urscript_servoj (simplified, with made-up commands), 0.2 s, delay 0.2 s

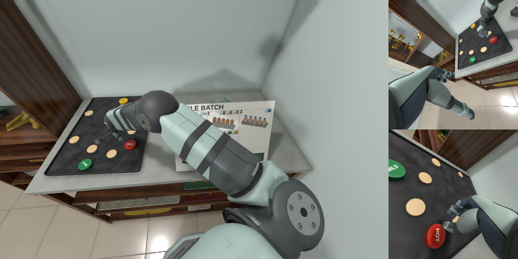R joints 113 -13 13 61 13 -14 3, 677 -46 86, -1 0 -100, 100 7 -1, 15, tips 13 25 105, 20 53 106, 5 53 105, -8 34 55. L joints 170 54 55 138 73 -17 -11, 379 230 321, 0 0 -100, -100 0 0, 81, tips 13 10 103, 18 -89 104, 3 -89 105, -11 -90 102. Torso joints 709. Base. Head -39 49. Camera 115 -47 640, 51 -41 -75, -63 -78 0
right: servoj([1.9680, -0.2313, 0.2191, 1.0655, 0.2339, -0.2458, 0.0532])
right: rq_move(206)
right: set_thumb([0.013, 0.025, 0.105])
right: set_index([0.020, 0.053, 0.106])
right: set_middle([0.005, 0.053, 0.105])
right: set_ring([-0.008, 0.034, 0.055])
left: servoj([2.9683, 0.9368, 0.9674, 2.4013, 1.2788, -0.3031, -0.1940])
left: rq_move(0)
left: set_thumb([0.013, 0.010, 0.103])
left: set_index([0.018, -0.089, 0.104])
left: set_middle([0.003, -0.089, 0.105])
left: set_ring([-0.011, -0.090, 0.102])
set_torso([0.709])
set_base([0.000, 0.000, 0.0000])
set_head([-0.6756, 0.8489])

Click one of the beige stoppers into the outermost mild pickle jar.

right: servoj([1.9030, -0.3048, 0.3228, 0.9793, 0.3027, -0.2431, -0.0340])
right: rq_move(205)
left: servoj([2.9686, 0.9334, 0.9692, 2.3991, 1.2785, -0.3058, -0.1929])
set_head([-0.6744, 0.8487])
